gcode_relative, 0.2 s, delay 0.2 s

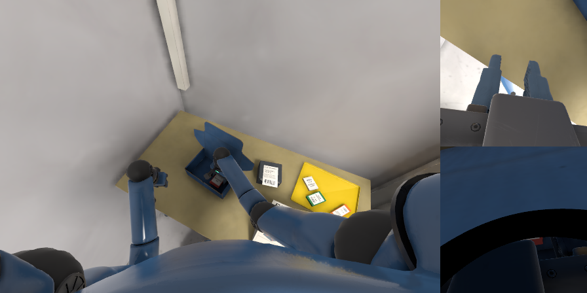R 480 -42 879, -6 6 -100, -67 -75 0, 71. L 411 225 1036, 18 -2 -98, -10 -100 0, 30. Base. Head -6 56. Camera 101 -7 1759, 56 -6 -83, -10 -99 0

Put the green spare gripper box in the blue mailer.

T1 G91 G1 X-4.4 Y-5.2 Z43.1 A-2.0 B-1.6 C2.7 S65.3
